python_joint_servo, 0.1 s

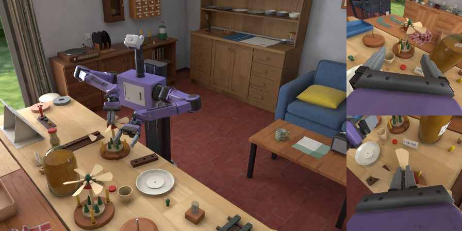R joints 117 16 80 112 46 70 58, 479 120 978, 63 41 -66, 53 -85 -1, 11. L joints 129 75 48 124 0 69 72, 608 358 981, 93 25 -27, 26 -97 0, 94. Torso joints 624. Base. Camera 1530 1361 1852, -72 -52 -47, -58 81 -1
right.servo_j([2.044, 0.273, 1.404, 1.946, 0.809, 1.224, 1.016])
right.gripper.move(0.011)
left.servo_j([2.252, 1.301, 0.838, 2.156, 0.008, 1.203, 1.250])
left.gripper.move(0.094)
torso.move(0.624)
base.move(0.000, 0.000, 0.000)

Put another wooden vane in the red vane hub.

right.servo_j([1.975, 0.361, 1.436, 1.960, 0.912, 1.047, 0.816])
right.gripper.move(0.007)
left.servo_j([2.252, 1.301, 0.838, 2.156, 0.007, 1.204, 1.250])
